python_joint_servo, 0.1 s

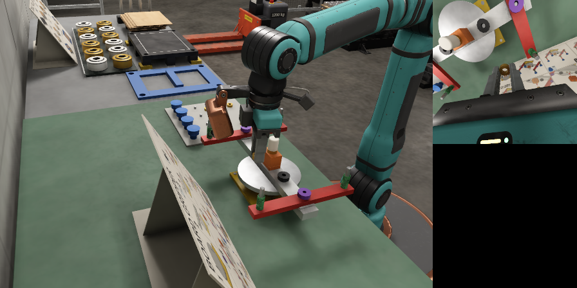R joints -15 -5 102 -1 83 29, 589 138 181, 0 -1 -100, 24 97 -1, 20. Base. Camera 942 716 632, -34 -77 -54, -92 38 4
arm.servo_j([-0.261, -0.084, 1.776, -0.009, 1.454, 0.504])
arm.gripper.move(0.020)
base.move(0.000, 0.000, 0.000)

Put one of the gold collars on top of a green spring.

arm.servo_j([-0.349, -0.027, 1.717, -0.002, 1.453, 0.593])
arm.gripper.move(0.015)
